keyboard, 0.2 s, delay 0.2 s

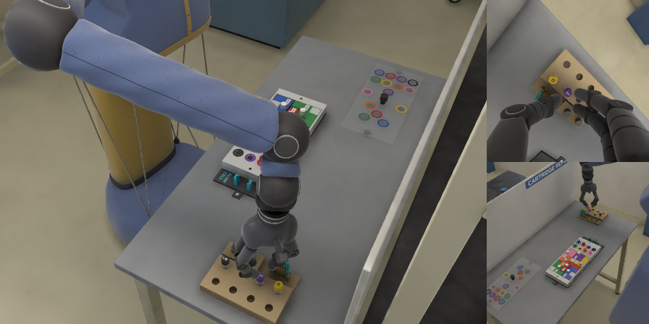R 50 962 582, -7 100 0, -98 -7 -20, 19, tips 0 -22 177, 15 20 178, -15 20 178. Base. Camera 1916, 1 74 68, 100 -1 0

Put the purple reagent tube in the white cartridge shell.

> x1
